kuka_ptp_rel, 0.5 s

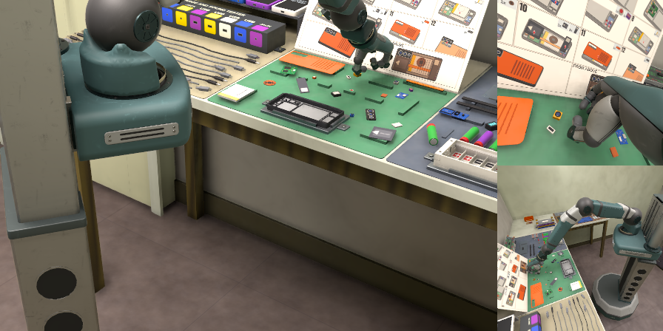R joints -29 67 73 -1 27, 678 379 20, -2 30 -95, 99 14 3, 7, tips 17 32 107, 18 64 108, 6 43 74. Torso joints 694. Base. Camera -100 -1131 767, 26 82 -51, 95 -30 0

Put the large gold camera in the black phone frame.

PTP_REL {A1 -1.44, A2 0.28, A3 -1.97, A4 3.54, A5 -7.44}
GRIP(2.3)
SET_thumb({thumb_x -0.1, thumb_y 1.2, thumb_z 0.2})
SET_index({index_x 0.7, index_y -2.4, index_z -0.8})
